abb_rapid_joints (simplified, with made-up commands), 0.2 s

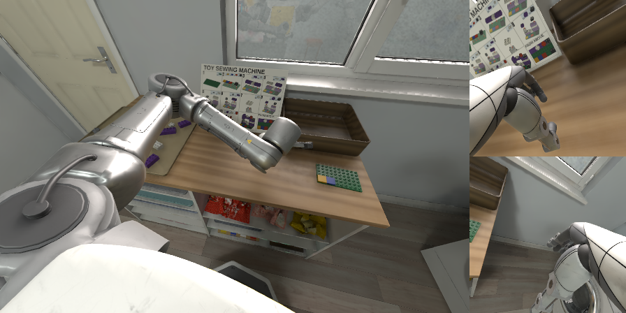R joints 37 125 -38 118 -84 48 -140, 464 -470 248, 0 0 -100, 97 -26 0, 104, tips 9 -10 133, 25 112 135, 7 113 135, -11 113 131. L joints 78 43 -87 129 48 -103 130, 560 80 65, 0 0 -100, -89 -45 0, 25, tips 15 -22 122, 17 -79 124, 7 -47 80, -10 -44 71. Torso joints 637. Base. Head 24 48. Camera 126 30 534, 61 27 -74, 41 -91 0
T_ROB_R: MoveAbsJ [36.7,124.5,-37.9,117.8,-84.2,47.9,-140.3], v10, fine, tool0;
T_ROB_R: g_MoveTo 103.7;
T_ROB_R: Set_thumb [8.8,-10.0,133.1];
T_ROB_R: Set_index [24.9,112.3,134.9];
T_ROB_R: Set_middle [6.5,112.7,135.3];
T_ROB_R: Set_ring [-11.4,113.1,131.3];
T_ROB_L: MoveAbsJ [77.9,42.9,-86.5,129.5,48.2,-102.7,129.8], v10, fine, tool0;
T_ROB_L: g_MoveTo 25.1;
T_ROB_L: Set_thumb [15.0,-21.7,122.1];
T_ROB_L: Set_index [16.8,-79.4,123.6];
T_ROB_L: Set_middle [6.9,-46.7,80.5];
T_ROB_L: Set_ring [-10.4,-43.7,71.4];
Set_torso [637.0];
Set_base [0.0,0.0,0.0];
Set_head [23.9,48.0];

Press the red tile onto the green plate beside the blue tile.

T_ROB_R: MoveAbsJ [36.4,124.7,-37.6,117.6,-83.8,47.9,-140.5], v30, fine, tool0;
T_ROB_L: MoveAbsJ [76.8,50.4,-86.6,133.7,48.8,-102.6,130.6], v300, fine, tool0;
T_ROB_L: g_MoveTo 25.6;
T_ROB_L: Set_thumb [14.7,-21.3,122.3];
T_ROB_L: Set_index [16.8,-78.7,123.3];
T_ROB_L: Set_middle [6.9,-46.8,79.8];
T_ROB_L: Set_ring [-10.4,-43.7,71.5];
Set_torso [634.8];
Set_base [0.0,0.2,0.0];
